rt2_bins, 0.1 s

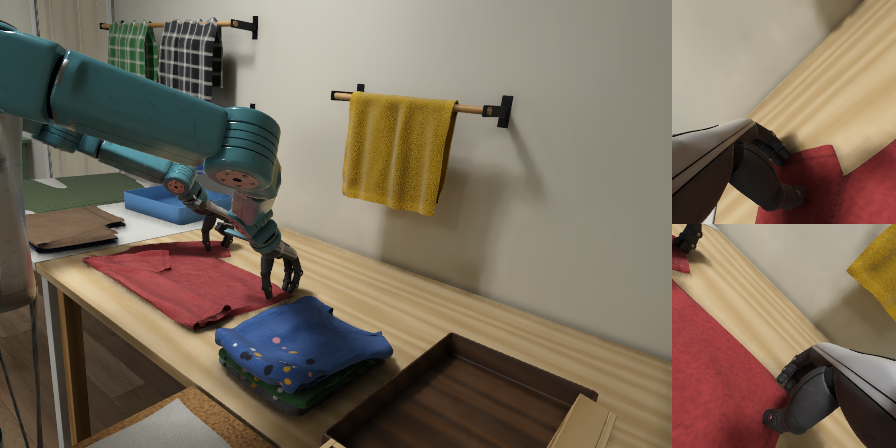R 578 -206 16, 0 0 -100, 100 1 0, 40, tips 15 19 125, 21 74 125, 4 74 125. L 650 112 17, 0 0 -100, -100 -1 0, 42, tips 15 -18 124, 21 -75 125, 4 -75 125. Base. Camera -101 -885 462, 76 59 -28, 63 -77 8

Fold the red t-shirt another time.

0 128 128 127 128 128 128 150 128 128 128 128 128 128 128 128 128 128 128 127 128 128 128 143 128 128 128 128 128 128 128 128 128 128 128 128
